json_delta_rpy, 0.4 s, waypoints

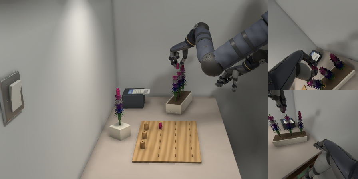R 335 -147 104, 34 37 -86, 78 -63 3, 96, tips 15 -12 123, 21 106 124, 4 106 125, -13 107 122, -28 104 102. L 561 -59 229, 13 -3 -99, -97 20 -13, 6, tips 15 -36 124, 24 -56 125, 6 -57 125, -10 -42 56, -22 -42 51. Camera 115 1602 652, 36 -88 -30, -93 -37 -5

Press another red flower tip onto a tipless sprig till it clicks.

{"right": {"position": {"x": -0.1, "y": 0.2, "z": 0.1}, "rotation": {"roll": 0.0, "pitch": 0.0, "yaw": -0.1}, "thumb": {"thumb_x": 0.0, "thumb_y": 0.1, "thumb_z": 0.0}, "index": {"index_x": 0.0, "index_y": -0.1, "index_z": 0.0}}, "left": {"position": {"x": -4.7, "y": -9.6, "z": -1.5}, "rotation": {"roll": -1.3, "pitch": -3.4, "yaw": -0.4}, "grip": 0.00, "thumb": {"thumb_x": 2.0, "thumb_y": -18.0, "thumb_z": -6.9}, "index": {"index_x": -2.0, "index_y": 8.7, "index_z": -3.5}, "middle": {"middle_x": 0.0, "middle_y": 8.1, "middle_z": -3.8}, "ring": {"ring_x": -0.1, "ring_y": -0.2, "ring_z": -0.3}, "little": {"little_x": 0.7, "little_y": 0.8, "little_z": 0.7}}}
